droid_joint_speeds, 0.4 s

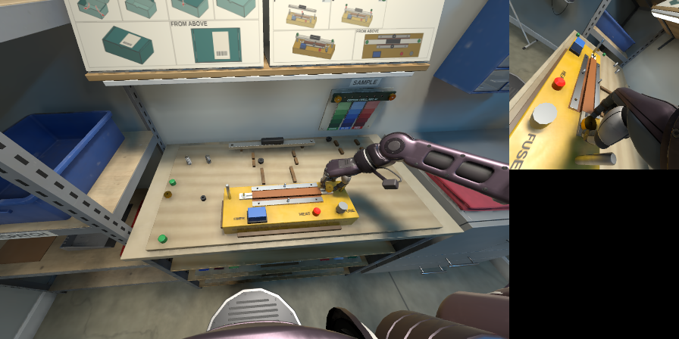R joints 101 77 -114 107 119 -52 -55, 423 -264 105, 0 0 -100, 34 94 0, 10, tips 13 23 104, 13 55 105, 6 36 55, -8 34 50, -18 33 45. Torso joints 684. Base. Camera 129 -9 542, 66 -4 -75, -7 -100 0

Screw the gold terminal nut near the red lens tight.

[0.00, 0.00, 0.00, 0.00, 0.00, 0.00, 0.00, 0.81, -0.002, -0.034, 0.006, -0.003, 0.039, 0.008, 0.000, 0.002, 0.002, 0.000, 0.002, 0.000, -0.002, 0.002, 0.001, 0.000, 0.000, 0.000, 0.000]
